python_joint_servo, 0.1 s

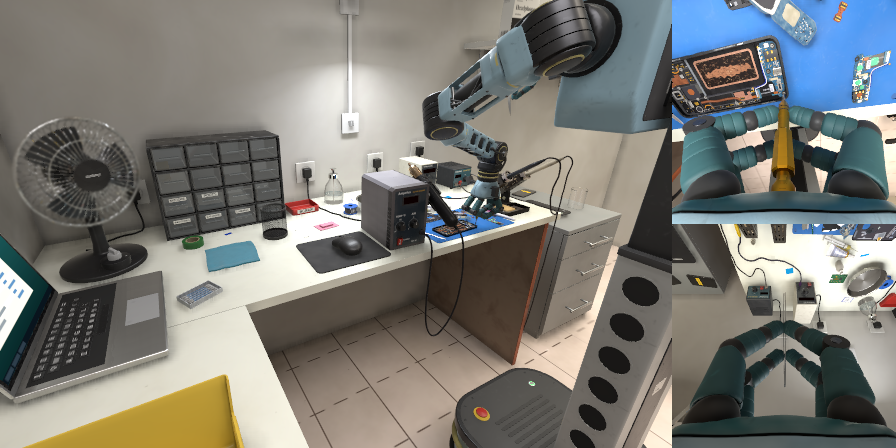R joints 117 68 -101 133 75 -78 -24, 473 -220 1169, 57 0 -82, 0 100 0, 0, tips 19 -7 130, 19 6 130, -19 9 130, -19 -7 131. L joints 61 7 -105 80 -118 69 -18, 372 -33 788, 1 0 -100, -17 -98 0, 4, tips 19 10 109, 19 -11 109, -19 -5 107, -19 6 107. Torso joints 784. Base. Camera -331 857 1214, 82 -42 -39, -46 -89 -2
right.servo_j([2.039, 1.185, -1.770, 2.315, 1.303, -1.366, -0.411])
right.gripper.move(0.000)
right.move_thumb(0.019, -0.007, 0.130)
right.move_index(0.019, 0.006, 0.130)
right.move_middle(-0.019, 0.009, 0.130)
right.move_ring(-0.019, -0.007, 0.131)
left.servo_j([1.059, 0.115, -1.833, 1.391, -2.056, 1.199, -0.306])
left.gripper.move(0.004)
left.move_thumb(0.019, 0.010, 0.109)
left.move_index(0.019, -0.011, 0.109)
left.move_middle(-0.019, -0.005, 0.107)
left.move_ring(-0.019, 0.006, 0.107)
torso.move(0.784)
base.move(0.000, 0.000, 0.000)

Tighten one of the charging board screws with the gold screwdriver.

right.servo_j([2.039, 1.185, -1.770, 2.314, 1.303, -1.365, -0.412])
right.move_thumb(0.019, -0.005, 0.129)
right.move_index(0.019, 0.003, 0.129)
right.move_middle(-0.019, 0.004, 0.129)
right.move_ring(-0.019, -0.003, 0.129)
left.servo_j([1.129, 0.129, -1.914, 1.400, -1.981, 1.135, -0.967])
left.gripper.move(0.000)
left.move_thumb(0.019, 0.005, 0.105)
left.move_index(0.019, -0.002, 0.103)
left.move_middle(-0.019, 0.001, 0.103)
left.move_ring(-0.019, 0.001, 0.103)
